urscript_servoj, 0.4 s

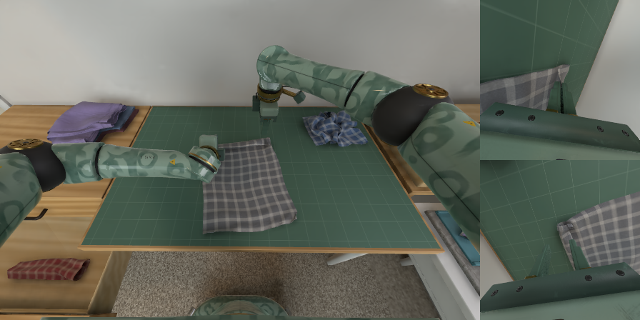R joints 96 9 -90 54 114 -100 -14, 643 -80 877, 8 0 -100, -100 0 -8, 36. L joints 82 28 -102 104 37 -88 33, 597 90 820, 80 -1 -59, 59 -1 80, 2. Torso joints 254. Base. Head 0 52. Camera 178 0 1282, 62 0 -78, 0 -100 0
servoj([1.6830, 0.1595, -1.5745, 0.9380, 1.9966, -1.7422, -0.2477]) # right
rq_move(171) # right
servoj([1.4282, 0.4806, -1.7745, 1.8191, 0.6498, -1.5326, 0.5703]) # left
rq_move(250) # left
set_torso([0.254])
set_base([0.000, 0.000, 0.0000])
set_head([0.0017, 0.9006])

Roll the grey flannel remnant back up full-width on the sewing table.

servoj([1.4219, 0.4792, -1.7745, 1.8234, 0.6459, -1.5416, 0.5769]) # left
set_head([0.0017, 0.9019])
